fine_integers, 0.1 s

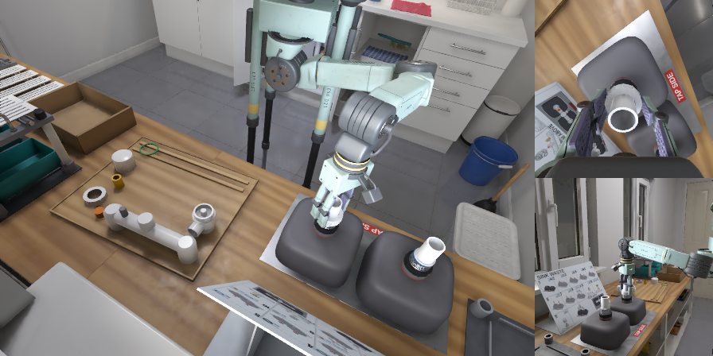R 650 223 152, 0 0 -100, -72 69 0, 54. Base. Camera 1087 167 659, -68 -15 -72, -29 95 7
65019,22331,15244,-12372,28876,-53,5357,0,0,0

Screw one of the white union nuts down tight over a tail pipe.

65072,22416,15144,-4478,31103,-52,4410,-6,-9,-1
